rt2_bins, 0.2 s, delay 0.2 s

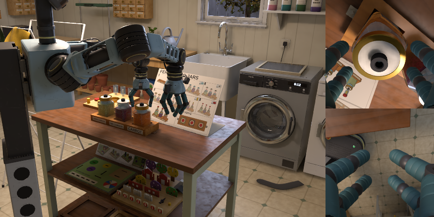R 475 -253 230, 0 0 -100, 39 -92 0, 22, tips 19 -19 131, 19 19 131, -19 19 131, -19 -19 131. L 490 119 147, 0 0 -100, -91 42 0, 72, tips 20 44 131, 19 -44 131, -19 -44 131, -19 44 131. Base. Camera -111 -1317 678, 42 84 -34, 89 -45 1

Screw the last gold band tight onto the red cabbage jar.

0 128 128 128 128 128 128 204 128 128 128 128 128 128 128 128 128 128 128 128 116 108 133 128 128 167 80 128 128 128 128 128 128 128 128 128 128 128 128 128 128 128
